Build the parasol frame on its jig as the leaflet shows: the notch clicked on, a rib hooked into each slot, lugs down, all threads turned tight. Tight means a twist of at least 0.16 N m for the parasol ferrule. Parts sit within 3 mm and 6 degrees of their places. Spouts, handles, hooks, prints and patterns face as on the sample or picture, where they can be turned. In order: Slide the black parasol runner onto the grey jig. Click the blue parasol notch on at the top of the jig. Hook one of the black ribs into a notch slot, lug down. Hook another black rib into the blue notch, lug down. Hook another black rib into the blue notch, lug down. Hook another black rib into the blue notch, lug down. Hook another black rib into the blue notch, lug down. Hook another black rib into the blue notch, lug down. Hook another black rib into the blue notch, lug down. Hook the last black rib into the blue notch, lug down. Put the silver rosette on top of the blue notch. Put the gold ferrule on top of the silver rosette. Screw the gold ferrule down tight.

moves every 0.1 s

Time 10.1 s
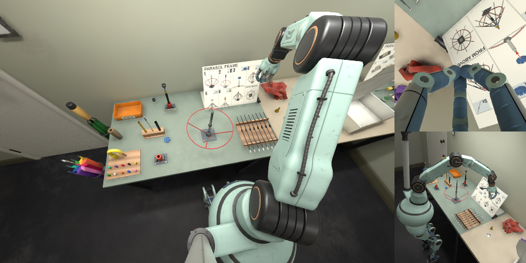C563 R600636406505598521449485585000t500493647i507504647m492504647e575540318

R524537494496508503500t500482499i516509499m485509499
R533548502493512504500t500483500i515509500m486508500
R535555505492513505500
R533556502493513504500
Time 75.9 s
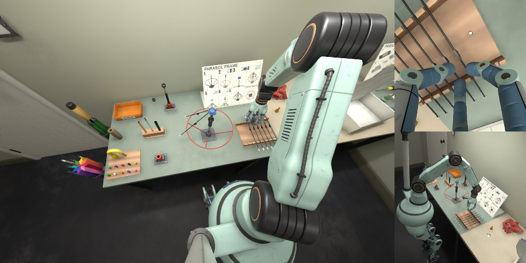C563 R591670354503598482438516577017t500483646i515509647m486508647e573539317

R506523492501496500500
R501513496
hold
R499500500500500500500
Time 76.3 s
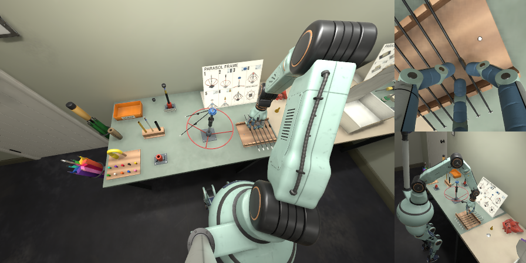C563 R592676352504598483435516575017t500483646i515509647m486508647e575542319

hold
R500501500
R500506498
R500512497
R501516497
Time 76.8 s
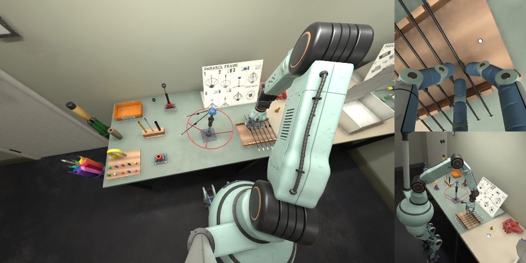C563 R592679352504598483435516575017t500483646i515509647m486508647e575544320

R501515497
R500509498
hold
hold
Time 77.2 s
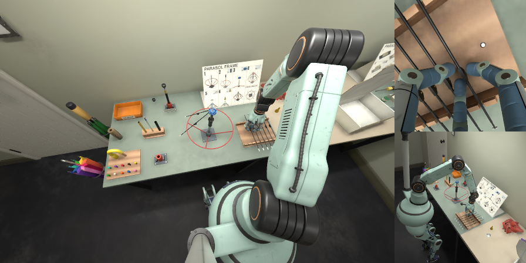C563 R592683351504598483435516575017t500483646i515509647m486508647e576546322

hold
R500500500500500501500t500504501i496497500m505497500
hold
Rt500505500i495497500m505497500
